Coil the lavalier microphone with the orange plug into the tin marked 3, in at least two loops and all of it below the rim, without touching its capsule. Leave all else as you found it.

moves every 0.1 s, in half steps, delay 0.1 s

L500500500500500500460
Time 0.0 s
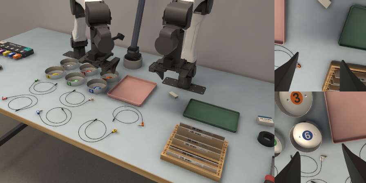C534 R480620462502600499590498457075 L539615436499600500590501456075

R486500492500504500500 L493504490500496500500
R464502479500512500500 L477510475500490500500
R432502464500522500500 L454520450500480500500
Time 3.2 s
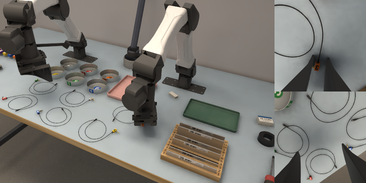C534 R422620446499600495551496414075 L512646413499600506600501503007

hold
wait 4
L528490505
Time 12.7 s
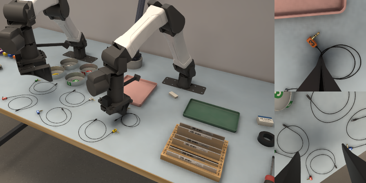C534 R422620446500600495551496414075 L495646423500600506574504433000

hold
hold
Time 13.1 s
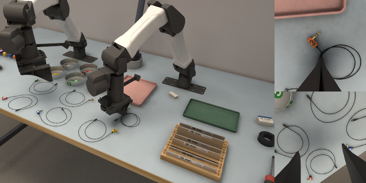C534 R422620446500600495551496414075 L495646423500600506574504433000

L497446506500504500500
L493402521500508500500
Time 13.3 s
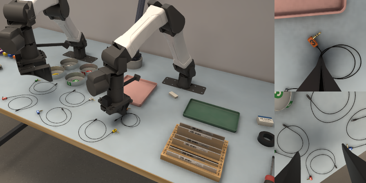C534 R422620446500600495551496414075 L495644422499600505573504432000

L494370547500516500500
L491364584503526497500
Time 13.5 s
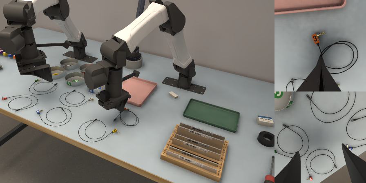C534 R422620446500600495551496414075 L492636423496600503572505430000

L489374615506534494500
L485400639506544494500
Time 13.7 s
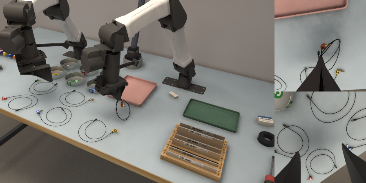C534 R422620446500600495551496414075 L489626430495600502566505425000

L479422653507552496500
L475446663504556499500
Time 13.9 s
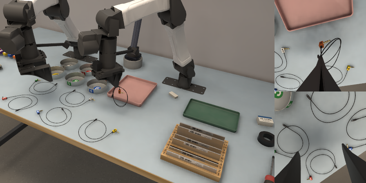C534 R422620446500600495551496414075 L487619441496600504556505417000

L468464667503560503500
L465478667500562506500
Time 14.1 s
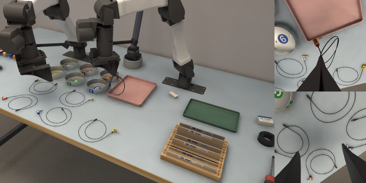C534 R422620446500600495551496414075 L484616453496600505542506410000

L461488666499562507500
L457496659499558507500
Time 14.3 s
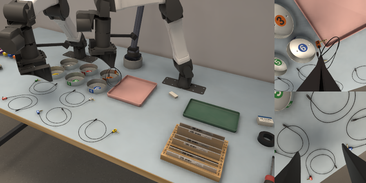C534 R422620446500600495551496414075 L482615467496600506527506404000

L451498648497554509500
L456502622497544506500
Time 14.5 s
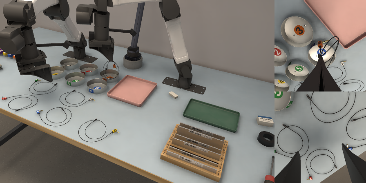C534 R422620446500600495551496414075 L478615479495600506512507401000

L464502594496534504500
L478502557
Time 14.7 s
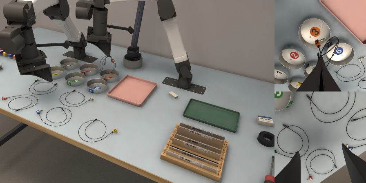C534 R422620446500600495551496414075 L475615488493600507501507400000

L490502527497510500500
hold
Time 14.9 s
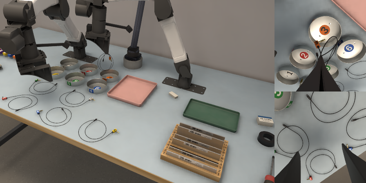C534 R422620446500600495551496414075 L473615492493600506497506400000

hold
L503500497
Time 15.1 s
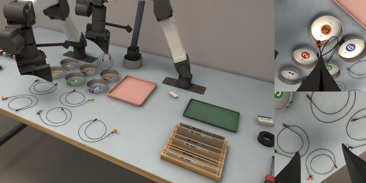C534 R422620446500600495551496414075 L473615492493600506497506400000

hold
hold
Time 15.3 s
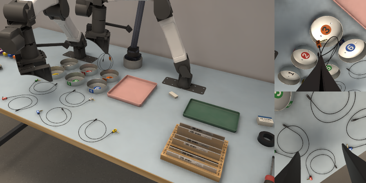C534 R422620446500600495551496414075 L473615492493600506497506400000

hold
hold
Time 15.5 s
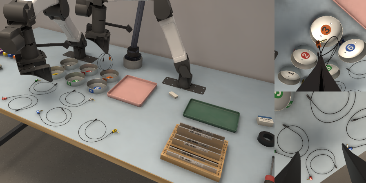C534 R422620446500600495551496414075 L474615492493600506497506400000

hold
hold
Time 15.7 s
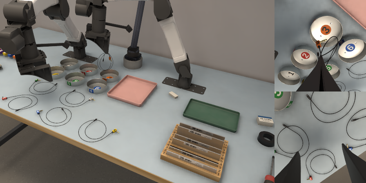C534 R422620446500600495551496414075 L474615492493600506497506400000

hold
hold
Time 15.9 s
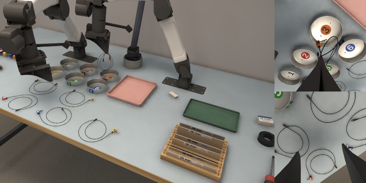C534 R422620446500600495551496414075 L474615492493600506497506400000

hold
hold
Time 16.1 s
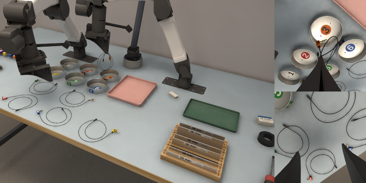C534 R422620446500600495551496414075 L474615492493600506497506400000

hold
hold
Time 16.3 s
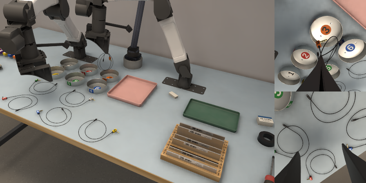C534 R422620446500600495551496414075 L474615492493600506497506400000

hold
hold
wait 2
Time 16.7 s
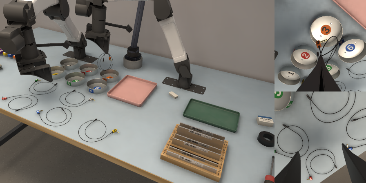C534 R422620446500600495551496414075 L474615492493600506497506400000

hold
hold
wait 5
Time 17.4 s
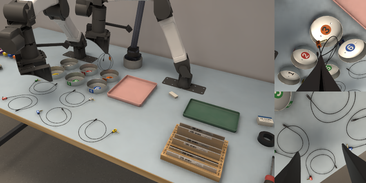C534 R422620446500600495551496414075 L473615492493600506497506400000

L508514489497500494500
L515528481497502489500
L517546477497502483500
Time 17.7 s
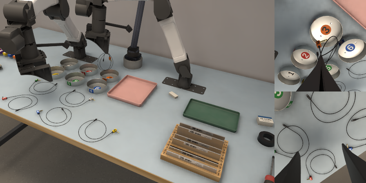C534 R422620446500600495551496414075 L474615492494600506497506400000

L511558480497504480500
L503566491497504486500
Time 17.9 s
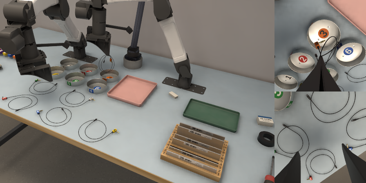C534 R422620446500600495551496414075 L476618490499600505498505400000

L497566503
L494560511
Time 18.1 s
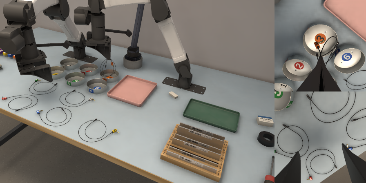C534 R422620446500600495551496414075 L477623489504600505497505400000

L492550514
L487534513
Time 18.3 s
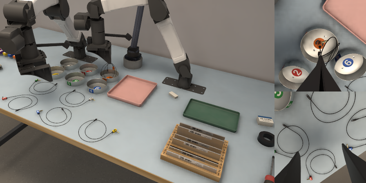C534 R422620446500600495551496414075 L477628490506600505497505400000

hold
hold
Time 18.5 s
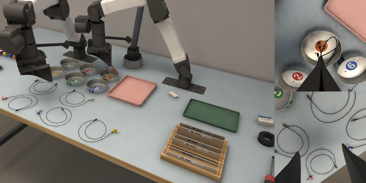C534 R422620446500600495551496414075 L477630491505600505496505400000

hold
hold
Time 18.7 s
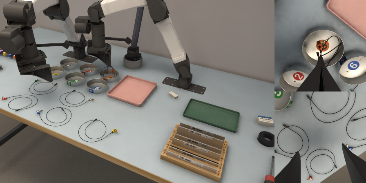C534 R422620446500600495551496414075 L476630492504600505496505400000

hold
hold
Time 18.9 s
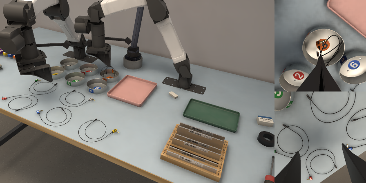C534 R422620446500600495551496414075 L476630492504600505496505400000

hold
hold
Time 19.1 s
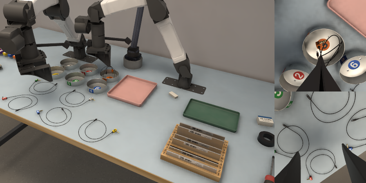C534 R422620446500600495551496414075 L476630492504600505496505400000

hold
hold
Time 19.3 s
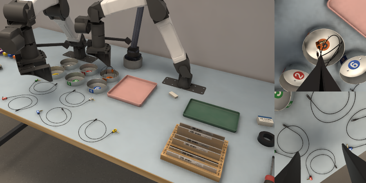C534 R422620446500600495551496414075 L476630492504600505496505400000

hold
hold
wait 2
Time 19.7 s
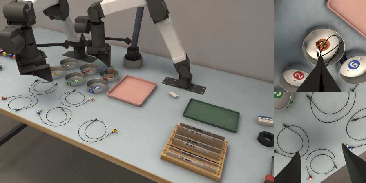C534 R422620446500600495551496414075 L476630492504600505496505400000

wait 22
L496516504503500500500
L493526510508504500500
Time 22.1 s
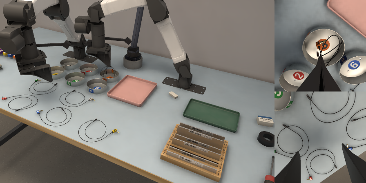C534 R422620446500600495550496414075 L476630492504600505496505400000

L490538519514510500500
L490542527520520503500
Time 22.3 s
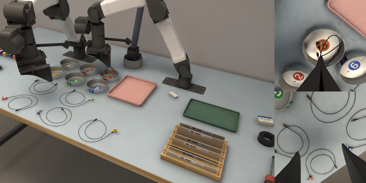C534 R422620446500600495550496414075 L476632492505600506496506400000

L490546530524528504500
L493546530524534507500
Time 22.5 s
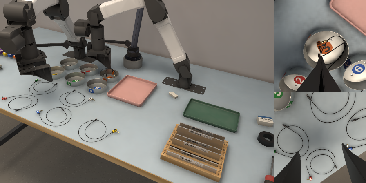C534 R422620446500600495550496414075 L476635493506599509492510401000

L495546528524534510500
L495540526521530510500
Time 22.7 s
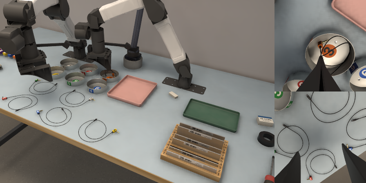C534 R422620446500600495550496414075 L476638495506599514486515402000

L492530520517524508500
L489516514511516508500
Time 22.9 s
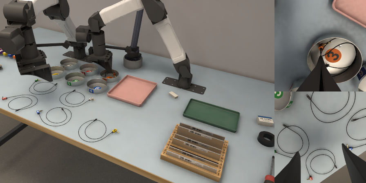C534 R422620446500600495550496414075 L477641497507598518479519404000

hold
hold
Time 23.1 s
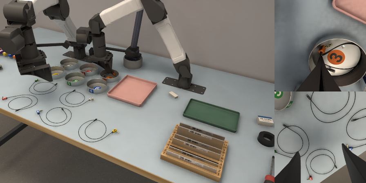C534 R422620446500600495550496414075 L476642497505598520475521405000

hold
hold
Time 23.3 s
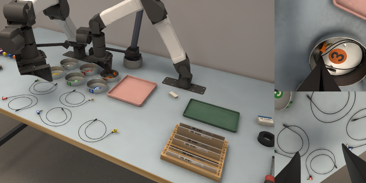C534 R422620446500600495550496414075 L476642498505598521474521406000

hold
hold
